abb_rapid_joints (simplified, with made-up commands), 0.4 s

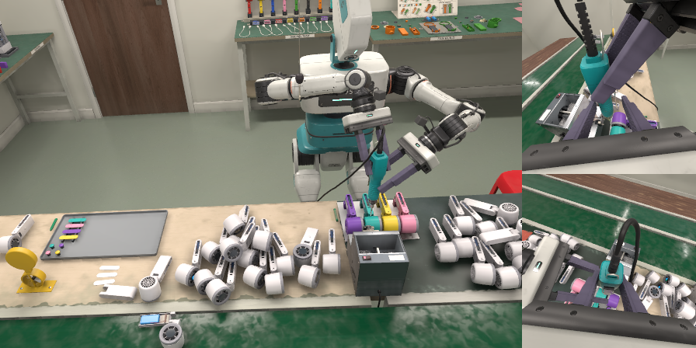R joints 114 12 -86 75 -98 80 -129, 616 10 1034, 59 16 -79, 25 -97 -2, 45. L joints 84 32 -62 74 111 -65 -37, 606 17 978, 21 -81 -55, -97 -25 0, 60. Torso joints 204. Base. Camera 1540 -282 1752, -79 -3 -61, 0 100 -6
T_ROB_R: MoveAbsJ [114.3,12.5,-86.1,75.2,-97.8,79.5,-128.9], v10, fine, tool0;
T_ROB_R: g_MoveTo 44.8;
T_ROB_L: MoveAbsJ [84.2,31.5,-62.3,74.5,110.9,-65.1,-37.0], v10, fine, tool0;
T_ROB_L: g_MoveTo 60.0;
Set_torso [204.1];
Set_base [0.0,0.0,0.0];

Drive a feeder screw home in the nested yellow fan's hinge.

T_ROB_R: MoveAbsJ [114.7,6.8,-86.6,78.8,-99.0,80.5,-119.3], v200, fine, tool0;
T_ROB_R: g_MoveTo 34.6;
T_ROB_L: MoveAbsJ [79.5,41.5,-62.7,85.7,113.2,-62.3,-37.7], v150, fine, tool0;
